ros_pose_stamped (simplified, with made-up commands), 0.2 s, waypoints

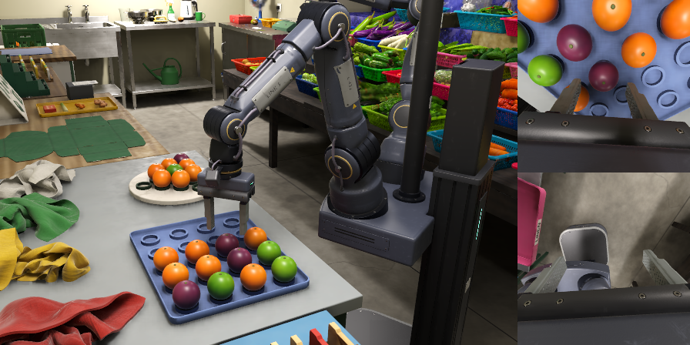R 385 -225 330, 0 0 -100, 0 -100 0, 110. L 175 561 79, 0 0 -100, 96 30 0, 64. Base. Camera -442 1309 586, 54 -76 -37, -81 -58 0
right_pose: {position: {x: 0.3846, y: -0.2249, z: 0.3299}, orientation: {x: -1.000, y: 0.001, z: 0.001, w: 0.000}}
right_gripper: {position: 0.1100}
left_pose: {position: {x: 0.1748, y: 0.5609, z: 0.0791}, orientation: {x: -0.593, y: -0.805, z: -0.002, w: 0.001}}
left_gripper: {position: 0.0638}
base: {forward: 0.0000, left: 0.0000, turn_left: 0.000}

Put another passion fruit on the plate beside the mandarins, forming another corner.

right_pose: {position: {x: 0.3843, y: -0.2250, z: 0.3300}, orientation: {x: -1.000, y: 0.001, z: 0.000, w: 0.000}}
left_pose: {position: {x: 0.1747, y: 0.5607, z: 0.0745}, orientation: {x: -0.594, y: -0.805, z: -0.002, w: 0.001}}
base: {forward: 0.0001, left: -0.0001, turn_left: 0.000}
